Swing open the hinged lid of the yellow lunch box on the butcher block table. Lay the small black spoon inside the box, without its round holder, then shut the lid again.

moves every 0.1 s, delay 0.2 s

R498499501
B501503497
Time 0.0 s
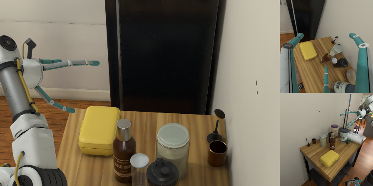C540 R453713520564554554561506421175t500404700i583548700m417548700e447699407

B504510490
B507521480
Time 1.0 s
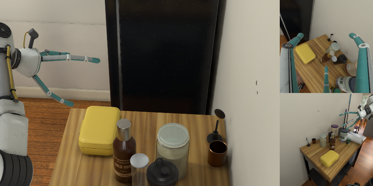C540 R455713528576554536539506408175t500404700i583548700m417548700e421698421

B526563435
B524560439
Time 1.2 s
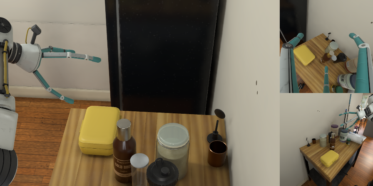C540 R457713531580554527528506404175t500404700i583548700m417548700e412698427

B522555444
B519548451
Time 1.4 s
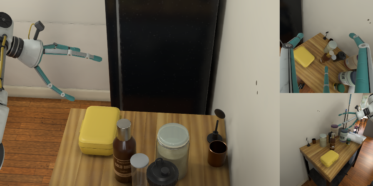C540 R458713533582554520519506402175t500404700i583548700m417548700e404698433

B516540459
B512531469
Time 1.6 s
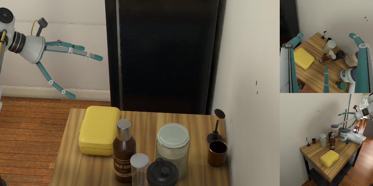C540 R459713534583554515514506401175t500404700i583548700m417548700e397699438

B508521479
B503510490
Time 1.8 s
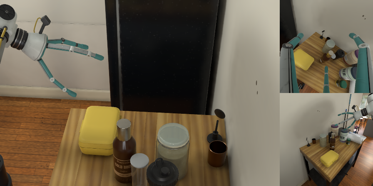C540 R460713535583554511509506401175t500404700i583548700m417548700e393699442

hold
hold
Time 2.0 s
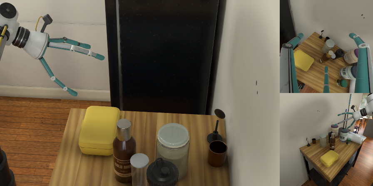C540 R461713536583554510507506400175t500404700i583548700m417548700e392699443

hold
R499499501
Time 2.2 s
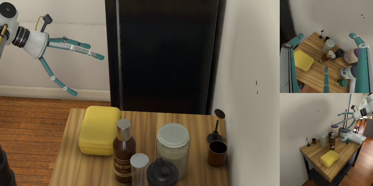C540 R460713535583554510507507400175t500404700i583548700m417548700e392699443

hold
hold
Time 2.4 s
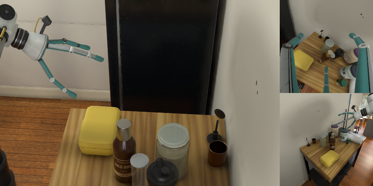C540 R460714534583554510507507401175t500404700i583548700m417548700e392699443

hold
hold
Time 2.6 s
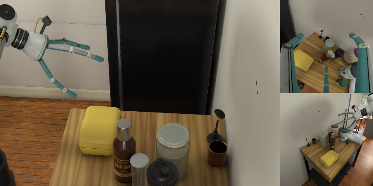C540 R460713535583554510508507401175t500404700i583548700m417548700e393699444

hold
hold
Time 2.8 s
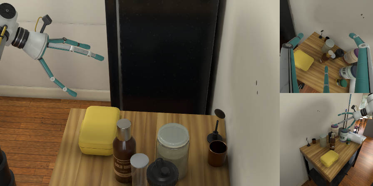C540 R460713535583554510508507400175t500404700i583548700m417548700e393699444

R497502505496497501500t500504500i496498500m504498500
R495506509492494502500t500510500i492495500m508495500
R493512514488490503500t500512500i490494500m510494500
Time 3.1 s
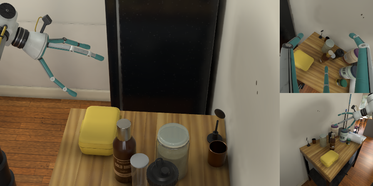C540 R460714536583555510509505401174t500407700i581547700m419547700e393699444

R492517516485488503500t500511500i490495500m510495500
R491520518483486504500t500511500i490495500m510495500
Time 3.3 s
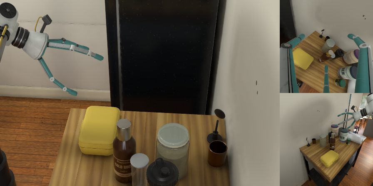C540 R459716538581557511515497401157t500415700i573542700m427542700e394698445

R490522518482485504500t500511500i491495500m509495500
R490524519482485504500t500511500i491494500m509494500
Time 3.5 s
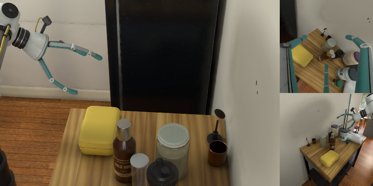C540 R458719540580559511521490403146t500421700i569540700m431540700e397698447

R490527519482486504500t500511500i491494500m509494500
R490530519482486504500t500511500i490494500m509494500
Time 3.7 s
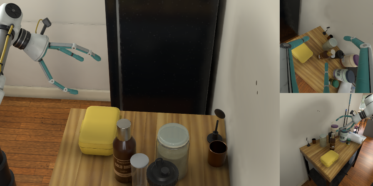C540 R456724543577562512530480407132t500428700i563537700m437537700e399697449

R491531520482486504500t500511500i490495500m510495500
R491533519482485504500t500511500i490495500m510495500e515501513
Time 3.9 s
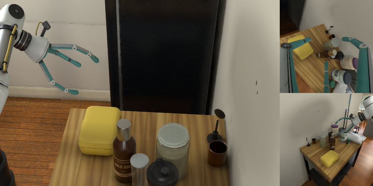C540 R454730546575566511540469414114t500437700i555532700m444532700e402697451

R491535519482485504500t500511500i490494500m510495500e516501514
R490538519482485505500t500510500i491494500m510494500e518502516
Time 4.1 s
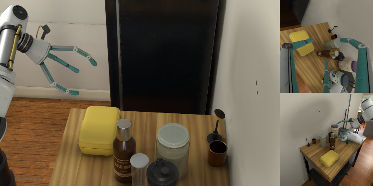C540 R453735549573568511546463419104t500443700i551530700m449530700e406697454

R490540520482486505500t500511499i486492499m514491499e522504518
R490542520482486505500t500501500i499500500m501499500e523504522
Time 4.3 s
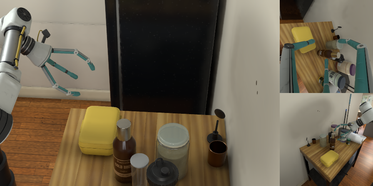C540 R451742552570571509554456428089t500450700i544526700m455526700e409696458

R490544519482486504500t500505499i494497499m506497499
R490546519482485504500t500498500i503502500m497502500
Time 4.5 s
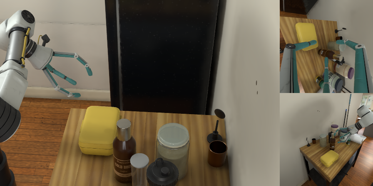C540 R450749555567574507561451438075t500455699i538522699m462522699e414697462

R490548519483485504500
R490551520483485504500
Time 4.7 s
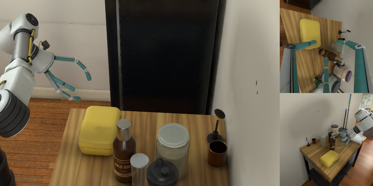C540 R448759558565576505568445452077t500455699i539523699m462522699e418698468

R490553520482486504500m498501500
R490555520482486504500i501500500
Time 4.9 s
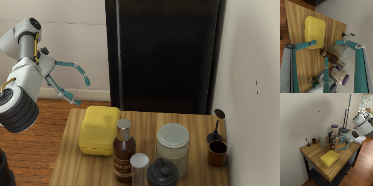C540 R446768561563578502573442464081t500453699i540524699m460523699e423700474

R491554519483487504500
R492547516486488504500
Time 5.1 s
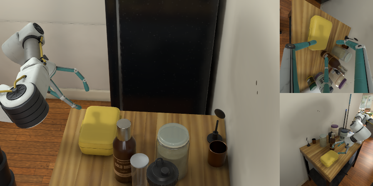C540 R445776563561579499576441474081t500453699i540524699m459524699e428702482

R493538512489490503500
R495522508493494502500
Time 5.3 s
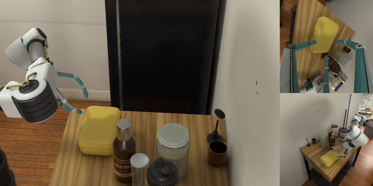C540 R443787567559580496580441487082t500453699i541523699m459524699e432706489

hold
R498502502
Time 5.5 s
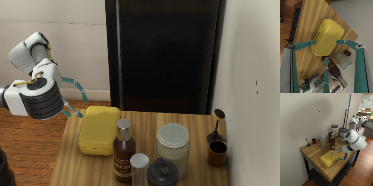C540 R442791568559581495581441493082t500453699i541523699m459524699e434708493

hold
hold
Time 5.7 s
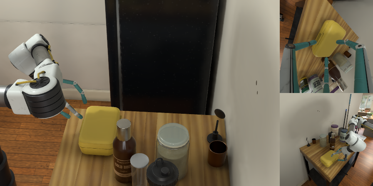C540 R442791568558581495581441493082t500453699i541523699m459524699e435708494

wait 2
R498498502
R498498503
hold
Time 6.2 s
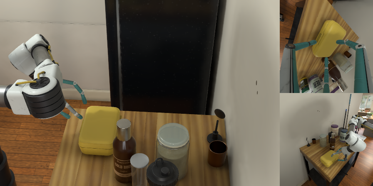C540 R442791568558581495581442493082t500453699i541523699m459524699e435709494

hold
hold
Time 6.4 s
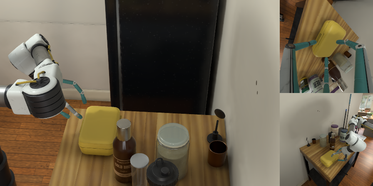C540 R442791568558581495581442493082t500453699i541523699m459524699e435708494

R501512501500500496500
R503526502499500492500
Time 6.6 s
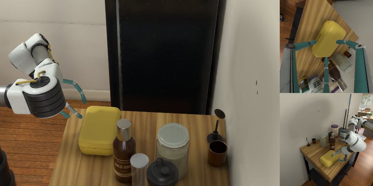C540 R442791568558581495581442493082t500453699i541523699m459524699e435708494

R505538502499499488500
R509540502499499488500
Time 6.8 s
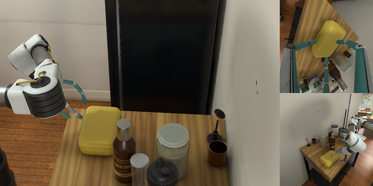C540 R443794568561579495579439493082t500453699i541523699m459524699e436711496

R513530501499499491500
R516517499499500494500
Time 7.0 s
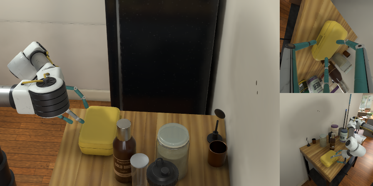C540 R445801568567574495574433494082t500453699i541523699m459524699e438715501

R516504499
R514497499500500499500
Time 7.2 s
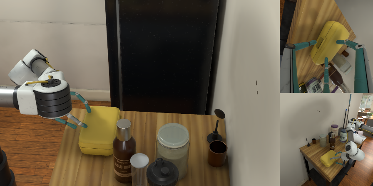C540 R448805568570571494571430494082t500453699i541523699m459524699e438718502

R509490500
R505485501500500502500
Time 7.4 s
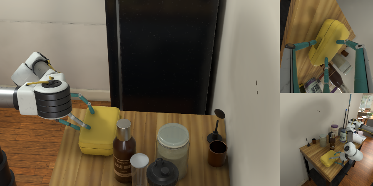C540 R451805568571571494570429494082t500453699i541523699m459524699e438717501

R503480501500500503500
R504476501500500505500
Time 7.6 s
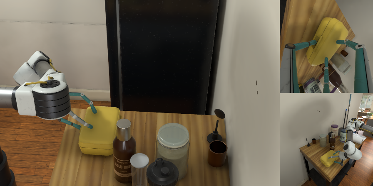C540 R452803568570571494571430494082t500452699i541523699m459524699e437715499

R509470500501500508500
R514466499501500511500
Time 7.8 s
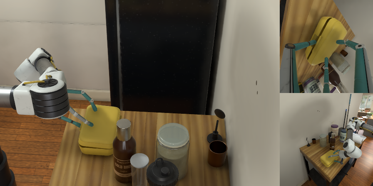C540 R453798568568573494573432494082t500452699i541523699m459524699e436713497

R522461499501500514500
R530460499502500516500
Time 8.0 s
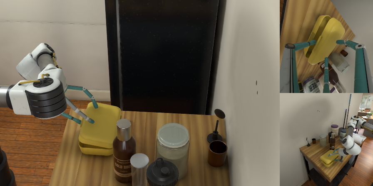C540 R454794567564577494576436494082t500452699i541523699m459524699e434709492

R541461498502500518500
R549466497502500518500
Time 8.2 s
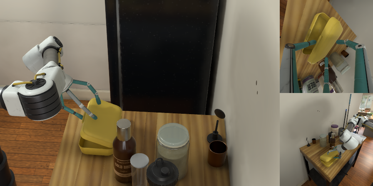C540 R458788567557582495582443494082t500452699i541523699m459524699e431705487

R555476496502500517500
R557486497502499515500
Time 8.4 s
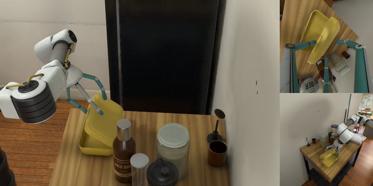C540 R468781566545589495589455493082t500452699i541523699m459524699e429704483

R555497497502499512500
R550503497501499509500
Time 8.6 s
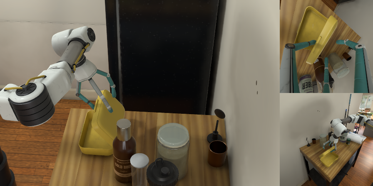C540 R475780566538592496592462492082t500452699i541523699m459524699e429705482

R542505497501500506500
R533500498
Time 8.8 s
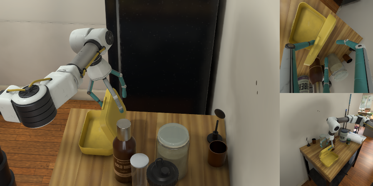C540 R484780565532595497595468493082t500452699i541523699m459524699e431708484

R519482499500500499500
R505463501499500496500
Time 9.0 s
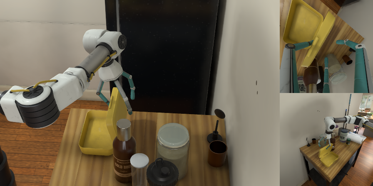C540 R490781565528596498596471492082t500453699i541523699m459524699e432710486

R497453502499500495500e492473498
R494455502499500495500e492475498
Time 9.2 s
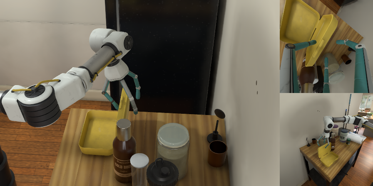C540 R493776564530595498595470492082t500453699i541523699m459524699e432708487

R496470501
R498485501500500498500
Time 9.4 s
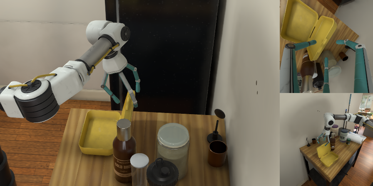C540 R492768565533594497594467492082t500453699i541523699m459524699e430702487

hold
hold
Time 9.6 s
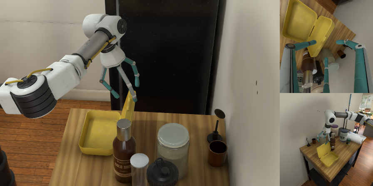C540 R492765565534594497594466493082t500453699i541523699m459524699e430701486

hold
R499492502501503497500t500503500i498499500m502499500
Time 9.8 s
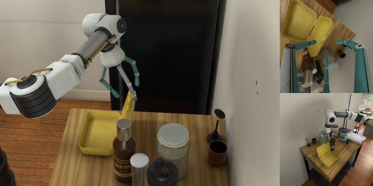C540 R492764565534594497594466492082t500453699i541523699m459524699e430701486

R500486502503506494500t500508500i493496500m507496500
R504481502506509490500t500512500i490494500m510494500
R509482502508511487500t500512500i490494500m510494500
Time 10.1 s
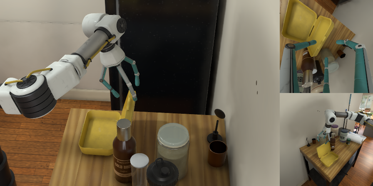C540 R492763565537593498592463489076t500456699i539522699m461523699e429700486

R517488503509512485500t500510500i491495500m510494500
R525495503509513485500t500510498i486492497m514492497
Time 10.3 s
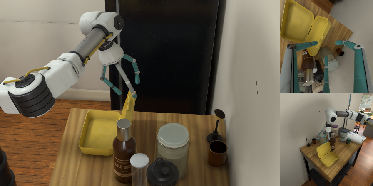C540 R493760565541591499590459484063t500463699i533519699m467519699e428698484

R533504504509514485500t500501500i499500500m501500500
R538511505509514485500t500504499i495497499m504497499
